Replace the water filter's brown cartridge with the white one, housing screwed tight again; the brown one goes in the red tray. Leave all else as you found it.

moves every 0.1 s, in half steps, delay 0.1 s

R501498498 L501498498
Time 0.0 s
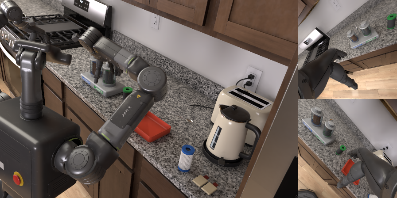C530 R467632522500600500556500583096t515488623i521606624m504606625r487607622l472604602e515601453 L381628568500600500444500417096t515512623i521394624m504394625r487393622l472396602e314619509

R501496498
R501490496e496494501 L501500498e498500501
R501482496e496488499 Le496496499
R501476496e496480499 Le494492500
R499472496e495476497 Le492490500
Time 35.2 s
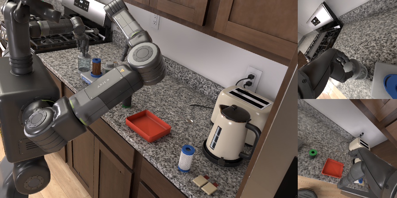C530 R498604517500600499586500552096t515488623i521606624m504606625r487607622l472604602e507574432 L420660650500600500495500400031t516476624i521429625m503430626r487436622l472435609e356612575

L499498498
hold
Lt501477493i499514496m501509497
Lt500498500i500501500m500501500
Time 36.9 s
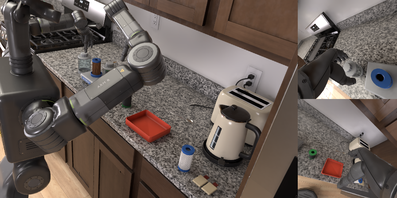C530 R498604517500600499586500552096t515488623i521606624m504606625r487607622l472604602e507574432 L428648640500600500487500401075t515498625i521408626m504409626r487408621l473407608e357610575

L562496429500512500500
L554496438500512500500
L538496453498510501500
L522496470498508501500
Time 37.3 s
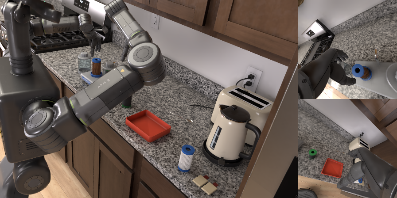C530 R498604517500600499586500552096t515488623i521606624m504606625r487607622l472604602e507574432 L440648627500600501478501402075t515498625i521408626m504409626r487408621l473408608e360609576

L510496486
hold
L501498498
hold
L499496496
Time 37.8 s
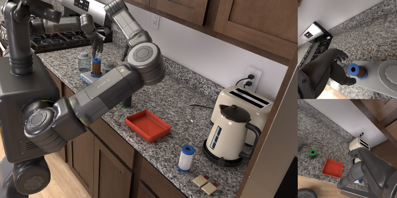C530 R498604517500600499586500552096t515488623i521606624m504606625r487607622l472604602e507574433 L442648624500600500476500403075t515498625i521408626m504409626r487408621l473408608e361608576

hold
R502498487 L499506496t500495500i500503500m500505500r500506500l500505501
R509498468 L499528496t500490500i500509500m500510500r500511500l500511501
R517498445 L498546494t499489500i500510500m500512500r500512500l500512501
R526498419 L498550494t499489500i500510500m500512500r500512500e493506498
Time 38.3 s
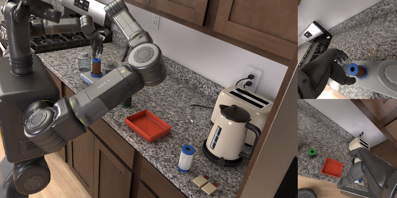C530 R498604515500600499586500552096t515488623i521606624m504606625r487607622l472604602e508574430 L442651624500600500476500403067t516494625i521412626m504413626r487413621l473414610e361609576

R531498403 L501538496t500490500i500511500m500513500r500512500l499508499
R534498393 L499516498t500490500i500512500m500513499r500512500l500509499
R534498391 Lt500503500i500513500m500504500r500512500l500510500
R533498394 Lt500497499i500502499m500503498r500503500l500504500
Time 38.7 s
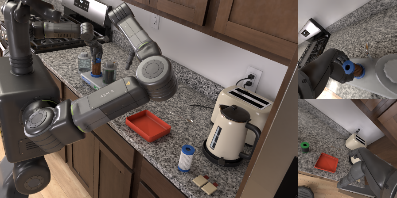C530 R505604496500600500586500552096t515488623i521606624m504606625r487607622l472604602e515577412 L442659624500600500476500403044t515484625i521425626m504426627r487429621l472426609e360610576

R533498394 L499500496t501486497i499503498m500503498
R533498394 Lt502475495i499505498m500504498
R534498393 Lt502475495i499510498m500507498
R534498393 Li500513498m500510498r500501500
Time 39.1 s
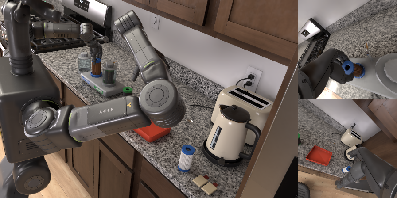C530 R512604474500600500585500552096t515488623i521606624m504606625r487607622l472604602e517583391 L442659624500600500476500403042t516483624i521425625m504426626r487432622l472431609e360610576

R534498393e480534399 Lt501479496l500501500
R534498393e472534402 Li499514497
R533498394 Lt500478495
R534498393
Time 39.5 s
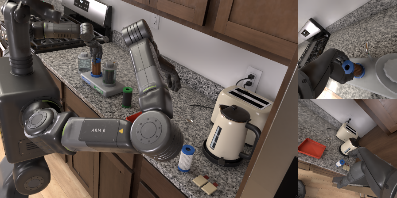C530 R519604451500600500586500552096t515488623i521606624m504606625r487607622l472604602e513591369 L442659624500600500476500403041t516482624i521426625m503426626r487433621l472431609e360610576

R535500395 L502488499
R534498400 L502468499
R529498410 L502442499500502500500
R521500433 L499418498500508500500
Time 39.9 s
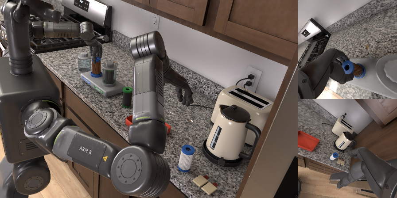C530 R526604430500600500585500552096t515488623i521606624m504606625r487607622l472604602e505600352 L442656624500600500476500403041t515482624i521426625m503426626r487433621l472431609e360610576

R514500458 L499402498500512500500
R507498481 L500392500500512500500
L502396499500514500500
L505408496500516500500e512468498
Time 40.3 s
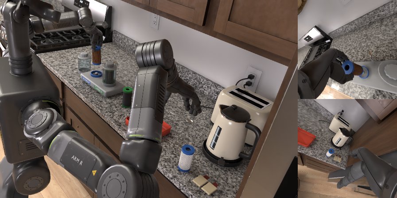C530 R529604419500600500585500552096t515488623i521606624m504606625r487607622l472604602e501605346 L442637624500600500469500405041t515482624i521426625m503426626r487433621l472431609e361606576

L514426483500516500500
L528448462500516500500
L544470439500518500500
L556486422500518500500
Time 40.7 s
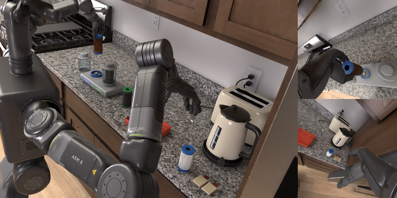C530 R529604420500600500586500552096t515488623i521606624m504606625r487607622l472604602e501605346 L445622620500600500458500409041t515482624i521426625m503426626r487433621l472431609e364601576

L563496412500518500500
L564500409500518500500e527476500
L564498409500520500500e533468498
L563498412500520500500
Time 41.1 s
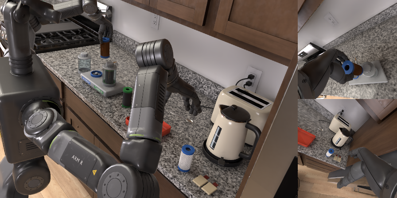C530 R529604420500600499586500552096t515488623i521606624m504606625r487607622l472604602e501605346 L457620602500600500446500416041t515482624i521426625m503426626r487433621l472431609e369597576

L563502412500520500500
L563508412498520501500
L561514412499522498500
L560526415499522498500e547482496
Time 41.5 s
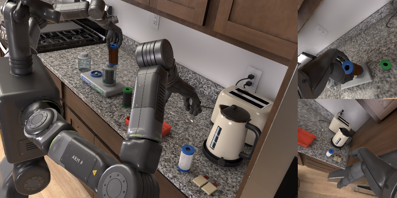C530 R529604419500600500586500552096t515488623i521606624m504606625r487607622l472604602e501604346 L471621583499600500434500425041t515482624i521426625m503426626r487433621l472431609e378591576

L557536418500520500500t500477495m501510497e551482495
L557540418498520501500e555488496
L557544418498520499500e561492494
L557544420499520498500e564494491
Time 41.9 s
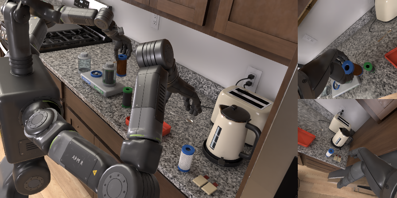C530 R529604419500600500586500552096t515488623i521606624m504606625r487607622l472604602e501604346 L483628566499600500424500436041t514482624i521426625m504426626r487433621l472431609e389588575

L557544420500520500500e569494487
L555544419500520500500
L555542420499518498500
L555544420499518498500
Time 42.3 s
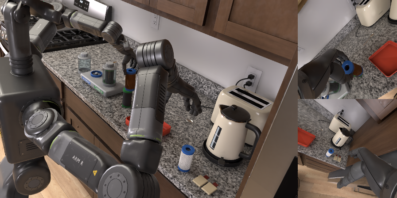C530 R529604419500600500586500552096t515488623i521606624m504606625r487607622l472604602e501605346 L495638548499600500415500447041t514482624i521426625m504426626r487433621l472431609e404587573

L555544420500518500500e580508474
L555544419500518500500e580506467
L556542422499516498500e577510464
L553542425499514498500e572516463
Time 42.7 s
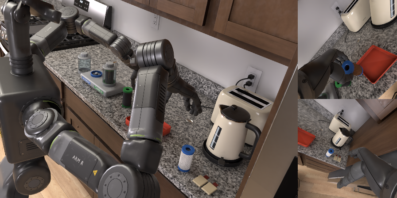C530 R530604419500600500586500552096t515488623i521606624m504606625r487607622l472604602e501604346 L508648531499600501409500459041t514482624i521426625m504426626r487433621l472431609e421588567

L540534440499510498500
L518514471499506498500
hold
hold
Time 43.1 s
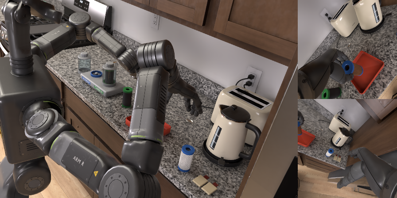C530 R530604419500600500586500552096t515488623i521606624m504606625r487607622l472604602e501604346 L517655519500600500406500466041t514482624i521426625m504426626r487433621l472431609e433591561

L494498502
hold
hold
R498498499 L497500503
